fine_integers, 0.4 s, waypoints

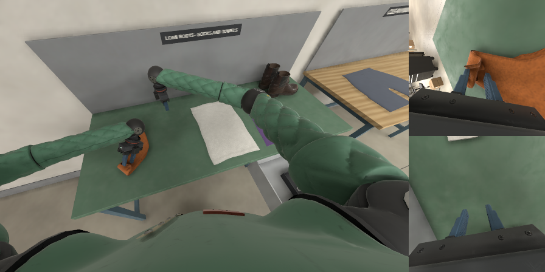R 820 141 321, 0 0 -100, -96 -29 0, 40. L 503 356 233, -49 41 -77, 58 -50 -64, 33. Base. Head -8 54. Camera 137 -5 916, 57 -8 -81, -14 -99 0
82047,14128,32118,25236,-18677,-10,4036,50336,35578,23342,-22530,-10411,3826,3328,0,0,0,-1401,9416

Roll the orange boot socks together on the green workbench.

82022,14173,32078,25163,-18748,-37,4036,50722,35344,23840,-22559,-10410,3861,4333,-3,-8,-1,-1410,9417
